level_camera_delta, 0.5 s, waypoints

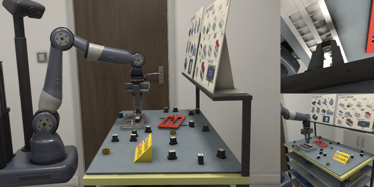R -18 257 1281, 0 100 0, 99 0 -17, 18. Base. Camera 342, -1 15 99, 100 4 0

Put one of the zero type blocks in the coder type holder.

R499509502500487500492 B500500500
